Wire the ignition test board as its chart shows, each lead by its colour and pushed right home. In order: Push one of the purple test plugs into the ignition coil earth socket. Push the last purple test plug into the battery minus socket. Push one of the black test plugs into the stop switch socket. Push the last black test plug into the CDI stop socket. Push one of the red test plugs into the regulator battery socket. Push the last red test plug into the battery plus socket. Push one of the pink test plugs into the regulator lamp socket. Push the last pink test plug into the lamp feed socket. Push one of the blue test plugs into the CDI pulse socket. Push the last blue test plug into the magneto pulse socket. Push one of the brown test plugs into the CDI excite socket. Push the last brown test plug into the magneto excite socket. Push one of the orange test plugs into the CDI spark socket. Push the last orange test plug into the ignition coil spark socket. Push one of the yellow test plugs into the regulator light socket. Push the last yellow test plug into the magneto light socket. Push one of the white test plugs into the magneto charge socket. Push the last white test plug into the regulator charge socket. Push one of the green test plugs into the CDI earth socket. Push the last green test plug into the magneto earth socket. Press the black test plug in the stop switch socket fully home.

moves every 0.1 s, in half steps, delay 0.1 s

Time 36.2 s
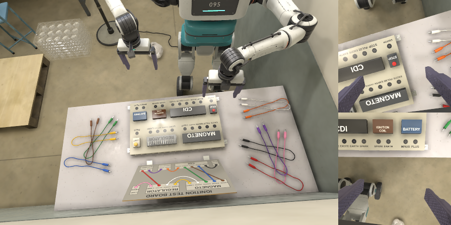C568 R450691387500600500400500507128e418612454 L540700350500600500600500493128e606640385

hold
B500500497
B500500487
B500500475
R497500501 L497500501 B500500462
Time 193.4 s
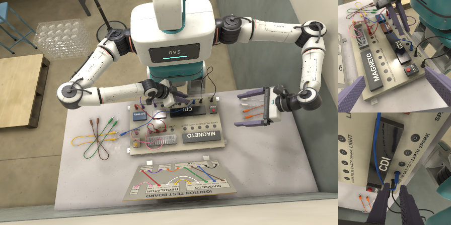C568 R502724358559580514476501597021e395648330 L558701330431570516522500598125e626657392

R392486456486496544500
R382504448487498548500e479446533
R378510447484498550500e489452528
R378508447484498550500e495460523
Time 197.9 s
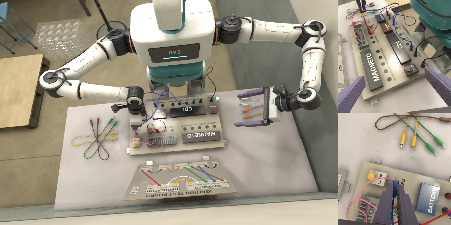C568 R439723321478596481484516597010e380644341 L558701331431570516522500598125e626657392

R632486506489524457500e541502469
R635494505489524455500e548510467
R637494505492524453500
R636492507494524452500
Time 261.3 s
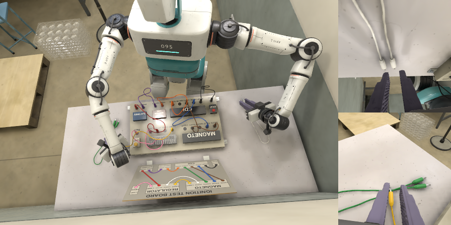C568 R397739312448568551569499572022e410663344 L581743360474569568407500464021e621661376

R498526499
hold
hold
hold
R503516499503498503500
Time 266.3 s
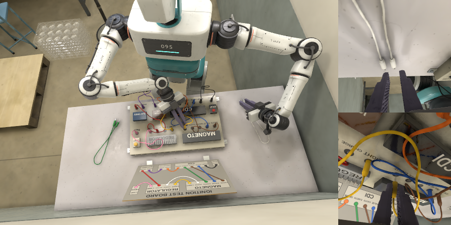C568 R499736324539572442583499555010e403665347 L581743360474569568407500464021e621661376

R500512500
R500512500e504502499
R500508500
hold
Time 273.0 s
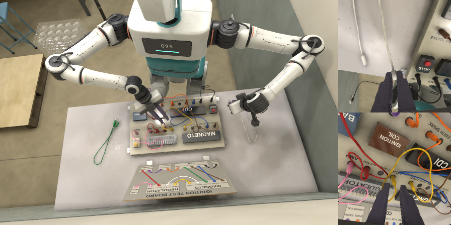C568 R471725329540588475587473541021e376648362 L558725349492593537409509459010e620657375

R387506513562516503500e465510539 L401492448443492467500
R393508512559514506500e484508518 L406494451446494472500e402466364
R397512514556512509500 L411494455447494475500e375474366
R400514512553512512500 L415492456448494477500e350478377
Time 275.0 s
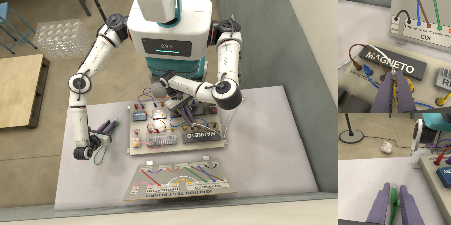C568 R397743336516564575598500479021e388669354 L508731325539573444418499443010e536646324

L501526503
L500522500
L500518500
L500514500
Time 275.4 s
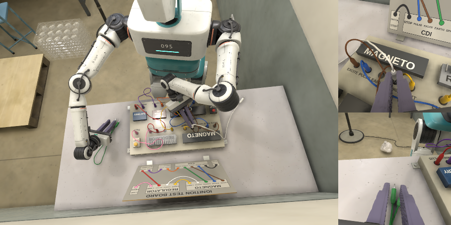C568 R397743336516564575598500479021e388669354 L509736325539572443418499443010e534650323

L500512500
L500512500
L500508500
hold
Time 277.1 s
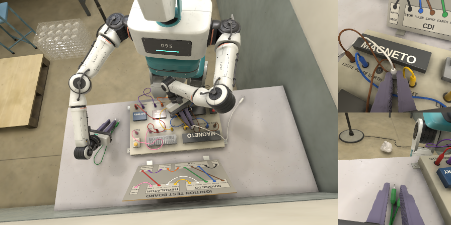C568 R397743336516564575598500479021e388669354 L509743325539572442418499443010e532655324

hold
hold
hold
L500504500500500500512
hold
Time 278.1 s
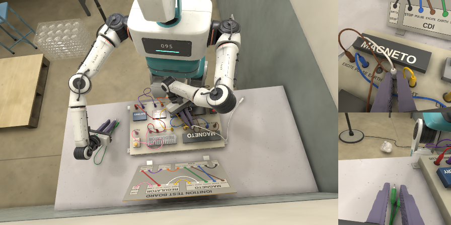C568 R397743336516564575598500479021e388669354 L509743325539572443418499443010e533655323

L501502498
L500498500
L496486507
L491468514502502501500e492478504
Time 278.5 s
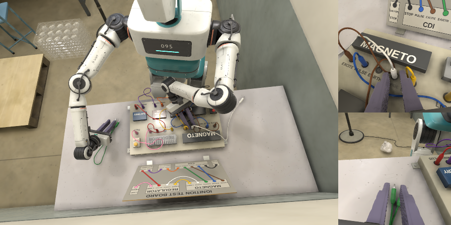C568 R397743336516564575598500479021e388669354 L509743325539573443418499443022e533655323

L500442521507502498500e508456502
L516424522514504494500e523428507
L545430529529508488500e556416507
L570450537543514482500e591438506
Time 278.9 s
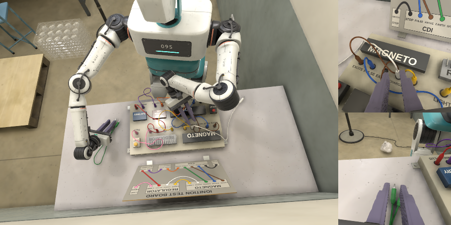C568 R397743336516564575598500479021e388670354 L509731329539575447417504445022e535645324

L584476541554518481500e613470506
L589496543560520483500
L591504543563522486500
L591506545564522489500
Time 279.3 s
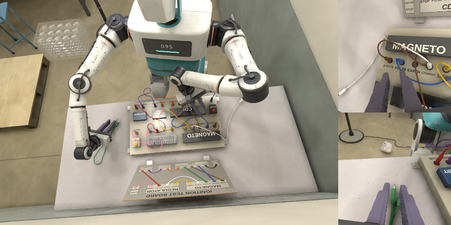C568 R397743336516564575598500479021e388670354 L526725338544586472413532463022e558637326

L588508547563522495500
L588510547563524499500
L589514545564526503500
L589518545563524507500
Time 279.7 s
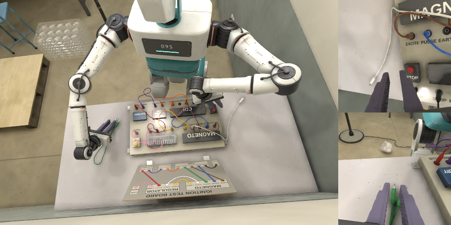C568 R397743336516564575598500479021e388669354 L546726348545589507411546498022e586642334

L589522545562522511500
L587526544560522515500
L585526544559522521500
L583526543556520522500
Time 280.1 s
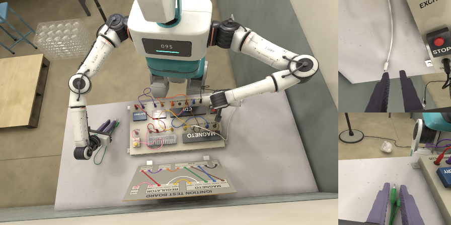C568 R397743336516564575598500479021e388669354 L565731357542582540410530532022e605651349

L569532534546516521500
L549538524533512517500
R500500500 L525540512518506508500
L508538502
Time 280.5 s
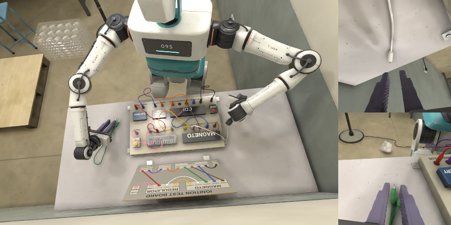C568 R397743336516564575598500479021e388669354 L580738365535569563412502548022e612657358

L501524498
hold
hold
hold
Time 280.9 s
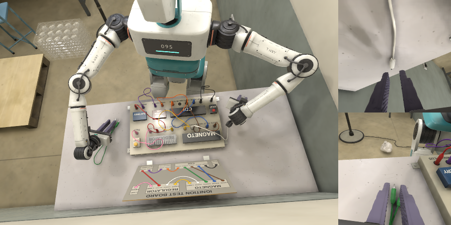C568 R397743336516564575598500479021e388669354 L581743366536568565412500548022e611659356

L499516497497502501500
L499532497
L501536498
L501530498500500500478
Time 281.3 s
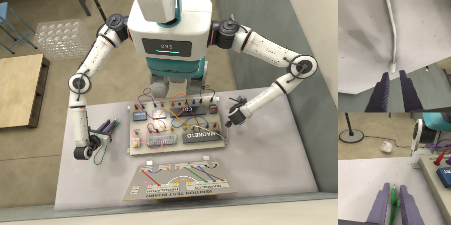C568 R397743336516564575598500479021e388669354 L581747365536569563413500549022e610660355

L500516500
L500504500
hold
hold
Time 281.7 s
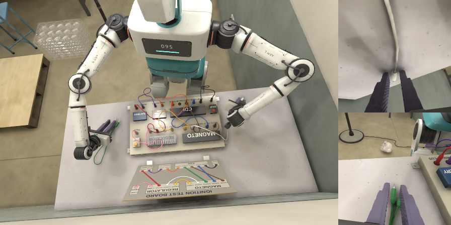C568 R397743336516564575598500479021e388669354 L581751365536568563413500549013e609661354

hold
L500498500
L500482500
L496464499
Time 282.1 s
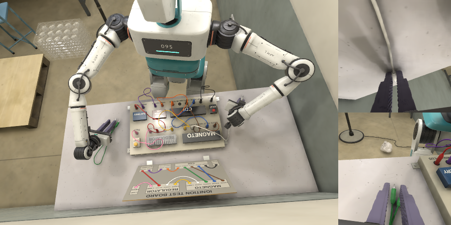C568 R397743336516564575598500479021e388669354 L581751365536569563413500549010e609661354

L479444493495500503500
Re500500500 L459428485487500507500e507470511
L440422479482500509500
L424422474480498510500
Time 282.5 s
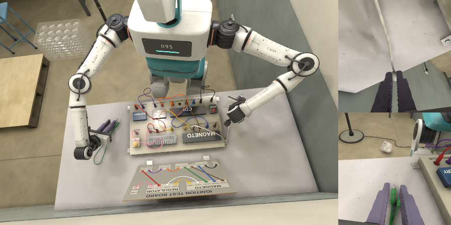C568 R397743336516564575598500479021e388669354 L576739363534573559413500549010e612657357

L413430468476498511500
L405442464470500514500
L395460461465500518500
L388478456460498521500e465464464
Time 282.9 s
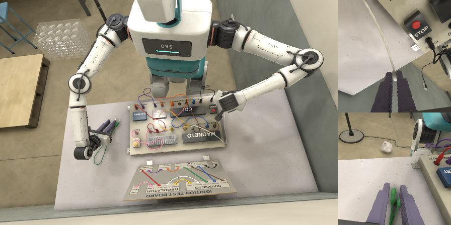C568 R397743336516564575598500479021e388669354 L558724356527586544413503549010e608650353

L383490452457498524500e460468462
L381496452456498526500e455470463
L380498449454498525500
L380496449454498527500
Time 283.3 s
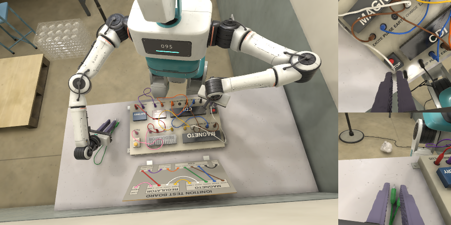C568 R397743336516564575598500479021e388669354 L534721347512598515412504547010e599642345

L379494451454498527500
L379492451454500527500
L377490451454500527500
L378490449454500527500e401494456
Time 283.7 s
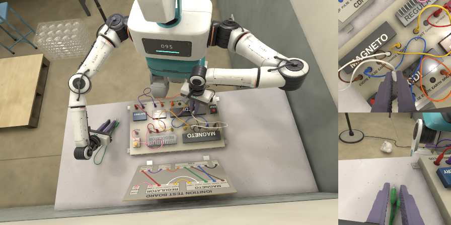C568 R397743336516564575598500479021e388669354 L508719336494598480411504545010e584638335

L382488450454500525500e391498461
L386490456456500526500e386510468
L403502463463500524500e403522476
L426520470471500518500
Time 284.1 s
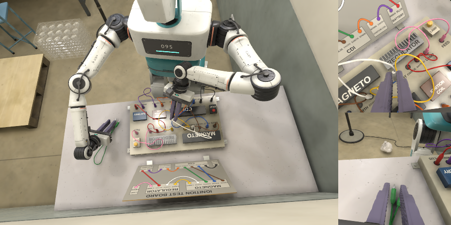C568 R397743336516564575598500479021e388669354 L483717326477583450410502544010e561637326

L457542482484500512500
L481558494492500504500
L497558497497500501500
L500546500
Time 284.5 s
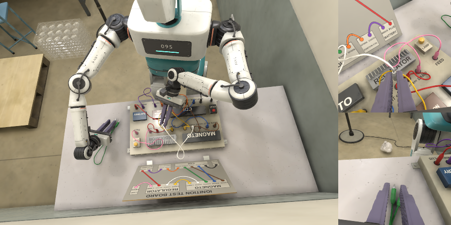C568 R397743336516564575598500479021e387669354 L472724322471573439410500543010e548646323

L500526500
Le494498500
hold
hold
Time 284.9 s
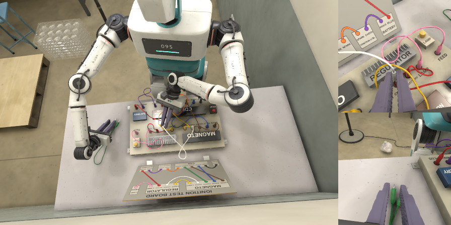C568 R397743336516564575598500479021e388669354 L472731322470573439410500543010e547651322

hold
hold
hold
hold
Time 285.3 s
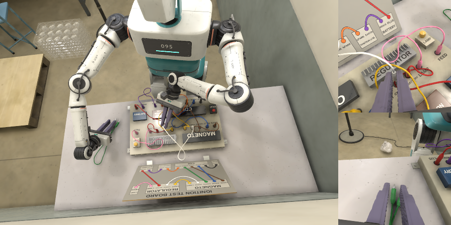C568 R397743336516564575598500479021e388669354 L472731322470573439410500543010e547650322

hold
hold
hold
hold
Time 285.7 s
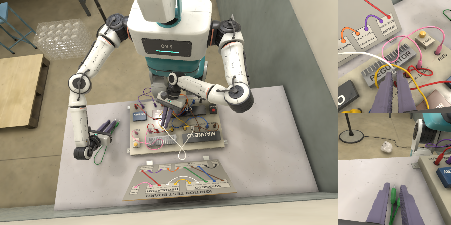C568 R397743336516564575598500479021e388669354 L472731322470573439410500543010e547650322

hold
hold
hold
L502510501
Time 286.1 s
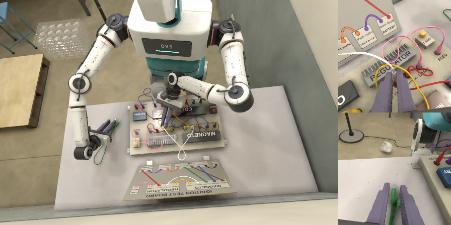C568 R397743336516564575598500479021e388669354 L472731322470573439410500543010e547650322

L504522499497500501500
L503524499
L500522500
L500516500
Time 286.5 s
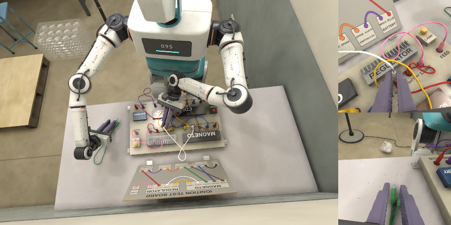C568 R397743336516564575598500479021e388669354 L472735322470572438410500543010e546653322

L500514500
L500512500
L500512500
L500508500
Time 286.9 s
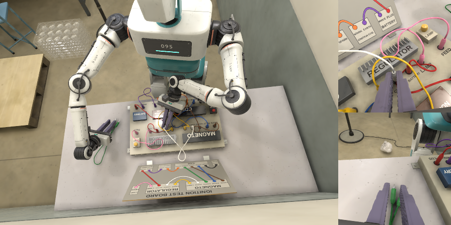C568 R397743336516564575598500479021e388669354 L472738322470572438410500543009e546656322

hold
hold
hold
L501518503503500499500
L503530503505500497500
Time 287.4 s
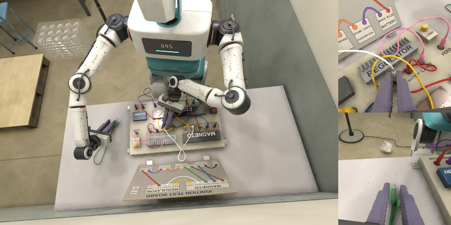C568 R397743336516564575598500479021e388669354 L472738322470572437410500543009e545657322

L503538505508500496500e494512500
L504546508
L504540508508502496500
L505540506
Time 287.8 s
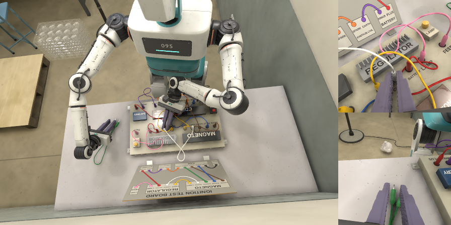C568 R398743336516565575598500479021e388669354 L472741322470571436410500543009e544659322

hold
L503536505
L501526503510500495500
L502514501508500496500
L502512501
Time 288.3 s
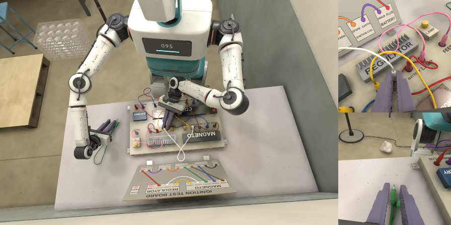C568 R398743336516564575598500479021e388670354 L472741322470571437410500543009e544659322

hold
hold
hold
R492504487497500501500
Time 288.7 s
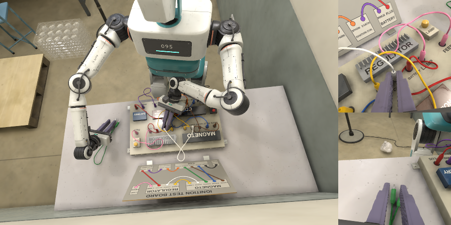C568 R397743336516564575598500479021e387669354 L472741322470572437410500543009e545659322

R485508474493498502500
R487520475493498502500
R490532480494500500500
R493532489
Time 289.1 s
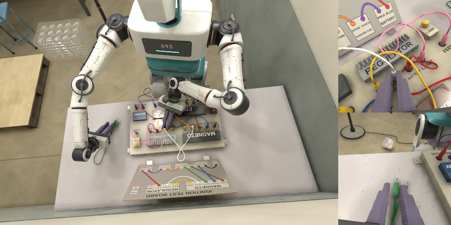C568 R395745332515567572598500480021e391671353 L472741322470572438410500543009e545659322

R499526496
R505516497
R509506499
R511504504
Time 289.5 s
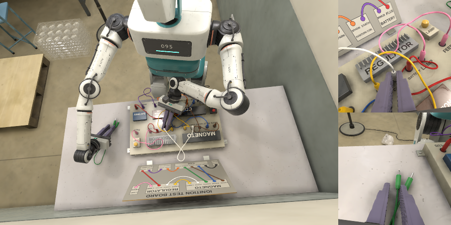C568 R395750331515568572598500479021e396676351 L472741322470572438410500543009e545659322

R510504507499500502500
R507504513
R507504517
R505504518
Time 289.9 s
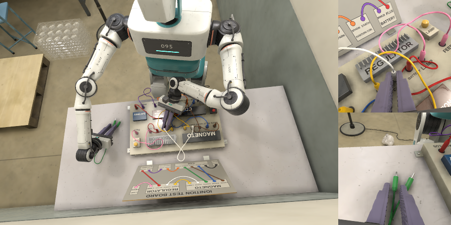C568 R397750332514569571598501480021e392674353 L472741322470572438410500543009e545659322

R503504518
hold
R501506504
hold
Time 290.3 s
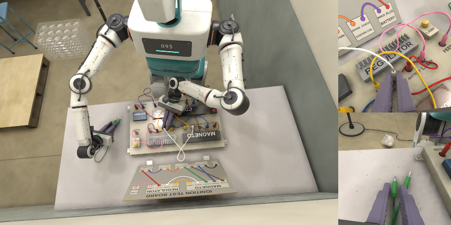C568 R398750336515569571598500480021e387671355 L472741322470572438410500543009e545659322

hold
hold
hold
hold
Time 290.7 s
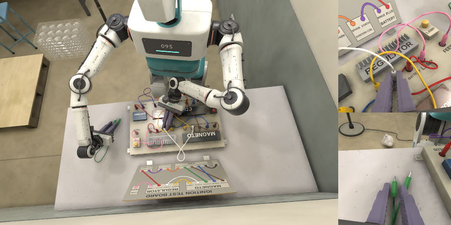C568 R398750336515569571598500479021e387671355 L472741322470572438410500543009e545659322

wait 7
R501504504
R500504506500500500479
hold
hold
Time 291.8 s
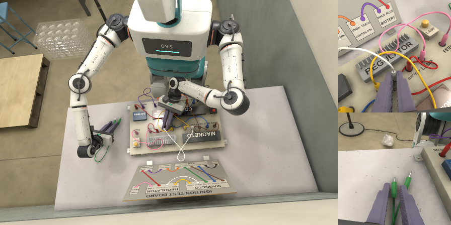C568 R398750336515569571598500479021e386671355 L472741322470572438410500543009e545659322

hold
hold
hold
hold
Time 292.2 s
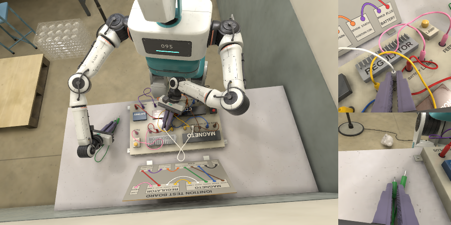C568 R398750336515569571598500479010e386671356 L472741322470572438410500543009e545659322

hold
hold
hold
hold
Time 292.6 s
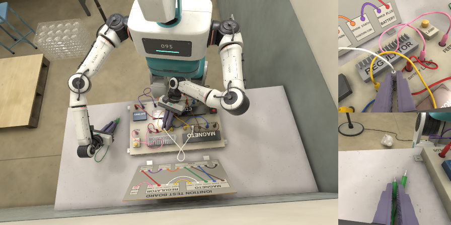C568 R398750336515569571598500479010e386671356 L472741322470572438410500543009e545659322

hold
hold
L500512500503500499513
hold
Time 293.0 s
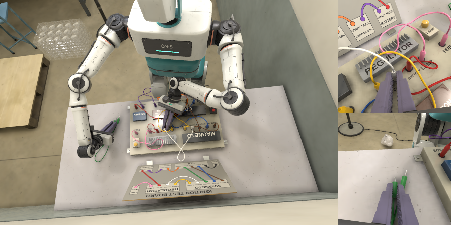C568 R398750336515569571598500479010e386671356 L472741322470572438410500543009e545659322

hold
hold
hold
R499492502 L503490505
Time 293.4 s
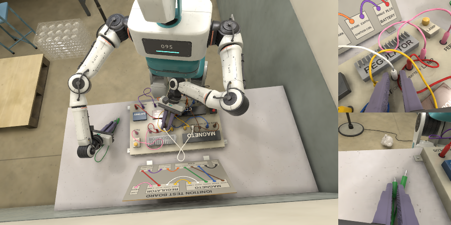C568 R398750336515568571598500479010e386671356 L472743322470573438410500543022e545659322

R499474502e489474503 L508474515
R513446504497496495500 L510448516503508497500
R534422511492492485500 L511422506504520493500e551416506
R553412517489488476500 L518410491508536488500e591388523
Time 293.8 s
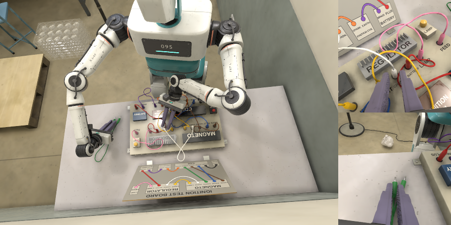C568 R399744337515569571598499481010e383666357 L474737324469574440411500546022e547655322

R567410519487486469500 L529412482511550485500e632382546
R572422518485484468500 L541426484512556487540e645404567
R569442520483484467500 L549450492511552493540e628430574
R567456519481482467500 L555470499508548494540e604452575
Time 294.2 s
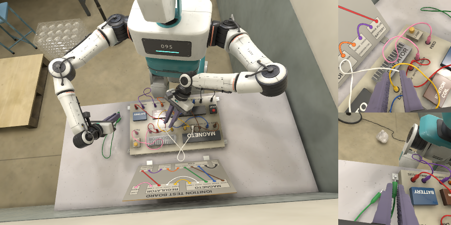C568 R412726340522573565597478493010e374654364 L480718321460581457431504572022e572632331

R564468518481482467500 L555476499506544495540
R558480514481482469500 L553478498505540497540
R555492513480484471500 L551480499503540499540e574524553
R553496512479484472500 L550480501503540499540e573556542
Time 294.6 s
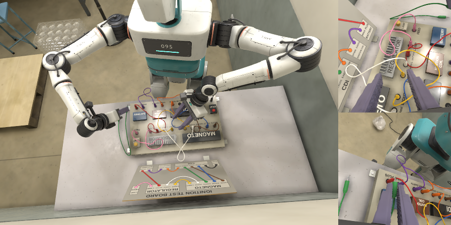C568 R426719344531576558589455511010e369652369 L492712321450584476458501591062e593625347

R558496514476480471500 L562482503504542499540e574578544
R570496518470476468500 L577480503504546501540e572588552
R577496520465472464500 L584480506503546505540e555572553
R586494521460470460500 L588482507502542507500e542548553
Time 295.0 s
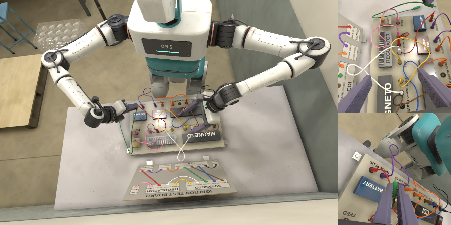C568 R439718348540578548574442534010e366654373 L505707321445583494488499599103e609641357

R591494523456468461500 L588486507501538504500
R595494526451466463500 L588490507501534504500
R595494524448466465500 L589492505501530504500
R596494522448466467500e504508493 L591494506501526504500
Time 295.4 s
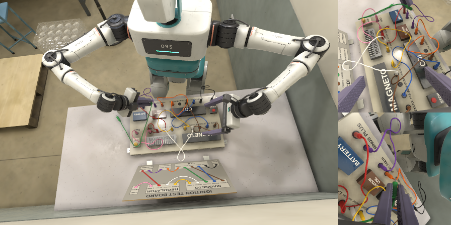C568 R459716353551579533544443569010e364657375 L525704322441580511516498599125e617650368

R594494521446466470500e511506487 L591496506501524504500e504510514
R593494523443468474500 L589496505501522504500
R588496521445470476500 L582496505501520504500
R574510519453474483500 L567498507501516504500
